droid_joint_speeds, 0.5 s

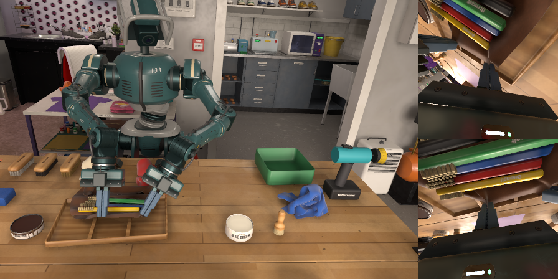R joints 87 -3 -96 35 75 -63 42, 699 -19 60, 46 1 -89, -4 100 -1, 2. L joints 74 24 -72 58 85 -53 34, 688 99 58, 44 -48 -76, 0 85 -53, 1. Torso joints 397. Base. Camera 1351 229 604, -90 5 -43, 3 100 6

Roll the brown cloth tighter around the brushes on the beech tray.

[0.01, 0.00, 0.01, -0.03, -0.03, 0.05, -0.01, 1.00, 0.02, -0.02, 0.00, -0.02, -0.04, 0.03, 0.03, 1.00, 0.000, 0.000, 0.000, 0.000]
